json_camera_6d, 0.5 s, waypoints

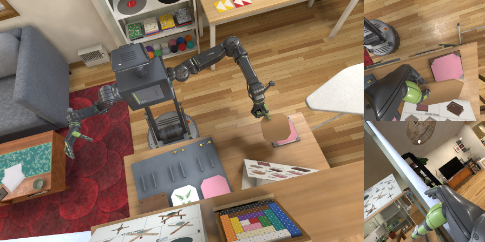R -526 136 1137, 79 54 -27, -59 60 -53, 96, tips 15 -12 123, 21 106 124, 4 106 125, -13 107 122, -28 104 102. L 493 -15 1251, 57 81 11, 17 2 -99, 0, tips 15 -37 124, 17 -51 124, 6 -45 62, -10 -43 56, -22 -42 51. Base. Camera 2226, -14 -40 -91
{"right": {"position": [-0.526, 0.136, 1.137], "rotation": [0.125, -0.586, -0.801, -0.594, 0.602, -0.533], "gripper": 0.096, "thumb": [0.015, -0.012, 0.123], "index": [0.021, 0.106, 0.124], "middle": [0.004, 0.106, 0.125], "ring": [-0.013, 0.107, 0.122], "little": [-0.028, 0.104, 0.102]}, "left": {"position": [0.493, -0.015, 1.251], "rotation": [0.803, -0.582, 0.129, 0.171, 0.017, -0.985], "gripper": 0.000, "thumb": [0.015, -0.037, 0.124], "index": [0.017, -0.051, 0.124], "middle": [0.006, -0.045, 0.062], "ring": [-0.010, -0.043, 0.056], "little": [-0.022, -0.042, 0.051]}, "base": [0.000, 0.000, 0.000]}

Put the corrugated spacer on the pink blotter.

{"right": {"position": [-0.526, 0.136, 1.137], "rotation": [0.124, -0.585, -0.801, -0.595, 0.603, -0.532], "gripper": 0.096, "thumb": [0.015, -0.012, 0.123], "index": [0.021, 0.106, 0.124], "middle": [0.004, 0.106, 0.125], "ring": [-0.013, 0.107, 0.122], "little": [-0.028, 0.104, 0.102]}, "left": {"position": [0.524, -0.025, 1.259], "rotation": [0.747, -0.645, 0.163, 0.205, -0.009, -0.979], "gripper": 0.000, "thumb": [0.018, -0.051, 0.118], "index": [0.018, -0.042, 0.120], "middle": [0.006, -0.045, 0.062], "ring": [-0.010, -0.043, 0.056], "little": [-0.022, -0.042, 0.051]}, "base": [0.000, 0.000, 0.000]}
